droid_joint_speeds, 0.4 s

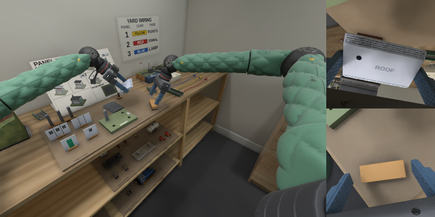R joints 109 64 -113 103 -63 61 -51, 781 -350 68, 10 47 -88, 99 -16 3, 92. L joints 87 13 -78 75 -67 70 -47, 851 -219 145, -18 -64 -75, 96 -27 0, 105. Torso joints 504. Camera 141 -48 481, 72 -40 -57, -49 -87 0

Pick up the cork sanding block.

[-0.02, -0.01, -0.01, 0.00, 0.00, -0.06, 0.13, 0.16, 0.00, 0.00, 0.01, 0.00, 0.00, 0.00, -0.02, 0.13, 0.000]
